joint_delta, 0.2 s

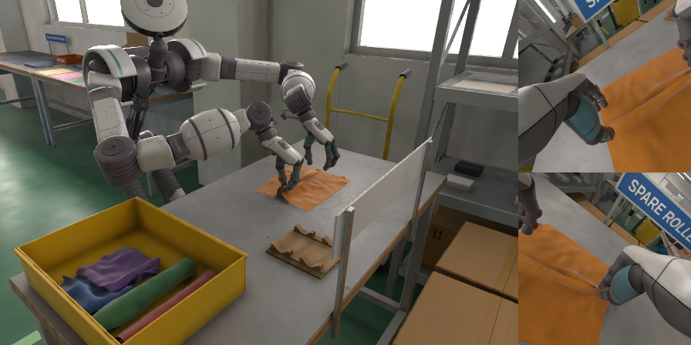R joints 98 31 -69 103 40 -86 61, 798 -15 897, 0 -1 -100, 100 5 0, 0, tips 20 48 153, 27 65 155, 6 62 154. L joints 111 53 -86 110 50 -71 66, 783 212 897, 0 0 -100, -100 -5 0, 50, tips 21 -22 153, 30 -94 155, 6 -93 154. Torso joints 388. Base. Camera 1429 -954 1465, -57 71 -42, 78 63 1

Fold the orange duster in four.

Rt505530488i502478490m500493496 L500498501500501501497499t500501500i500500500m500499500 B500500500
